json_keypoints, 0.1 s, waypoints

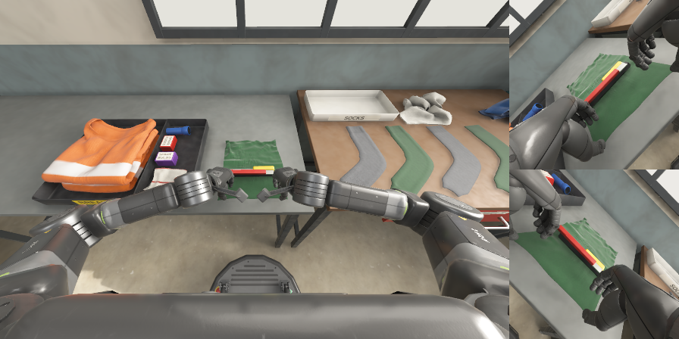R 371 -87 35, 0 0 -100, 98 22 0, 36, tips 15 21 125, 21 72 125, 4 73 125, -12 73 122, -28 75 109. L 370 97 35, 0 0 -100, -98 21 0, 35, tips 14 -22 125, 22 -72 125, 4 -72 126, -13 -73 121, -28 -75 109. Base. Head 0 52. Camera 90 0 562, 58 0 -82, 0 -100 0
{"right": {"points": [371.1, -86.7, 155.1, 343.7, -93.2, 35.2, 398.2, -81.1, 35.1], "thumb": [15.2, 21.4, 124.8], "index": [20.9, 71.9, 125.4], "middle": [3.7, 72.7, 125.3], "ring": [-12.4, 72.9, 121.7], "little": [-27.6, 74.5, 108.7]}, "left": {"points": [369.5, 96.5, 155.4, 342.5, 102.6, 35.4, 396.6, 91.2, 35.4], "thumb": [14.5, -21.9, 124.6], "index": [21.5, -72.3, 125.3], "middle": [3.9, -72.2, 125.8], "ring": [-12.5, -72.7, 121.5], "little": [-28.0, -75.1, 109.4]}, "base": [0.0, 0.0, 0.000], "head": [0.002, 0.908]}

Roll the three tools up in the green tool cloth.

{"right": {"points": [370.8, -86.5, 149.1, 343.7, -93.1, 29.1, 397.8, -81.0, 29.0], "thumb": [15.3, 21.5, 124.8], "index": [20.9, 71.1, 125.4], "middle": [3.6, 73.4, 125.3], "ring": [-12.4, 73.5, 121.7], "little": [-27.5, 74.4, 108.7]}, "left": {"points": [367.4, 96.5, 149.4, 340.6, 102.6, 29.4, 394.4, 91.3, 29.4], "thumb": [14.6, -21.7, 124.7], "index": [21.5, -72.4, 125.3], "ring": [-12.5, -72.5, 121.4], "little": [-28.0, -75.3, 109.4]}, "base": [0.8, 0.0, 0.000], "head": [-0.003, 0.908]}
